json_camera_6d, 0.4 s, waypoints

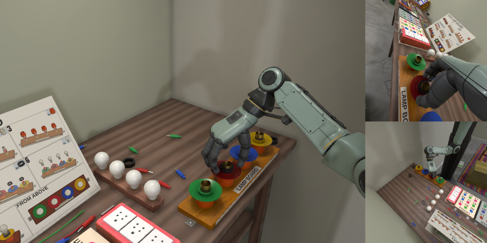R 127 122 847, -1 88 48, -97 11 -23, 57, tips 20 16 149, 31 93 150, 8 93 150, -13 48 79. Base. Camera 1447, 1 -88 -48
{"arm": {"position": [0.127, 0.122, 0.847], "rotation": [0.256, 0.469, -0.845, -0.967, 0.111, -0.231], "gripper": 0.057, "thumb": [0.020, 0.016, 0.149], "index": [0.031, 0.093, 0.150], "middle": [0.008, 0.093, 0.150], "ring": [-0.013, 0.048, 0.079]}, "base": [0.000, 0.000, 0.000]}

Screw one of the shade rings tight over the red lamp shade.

{"arm": {"position": [0.128, 0.122, 0.847], "rotation": [0.255, 0.467, -0.847, -0.967, 0.113, -0.229], "gripper": 0.051, "thumb": [0.019, 0.021, 0.149], "index": [0.031, 0.090, 0.151], "middle": [0.008, 0.089, 0.150], "ring": [-0.013, 0.049, 0.079]}, "base": [0.000, 0.000, 0.000]}
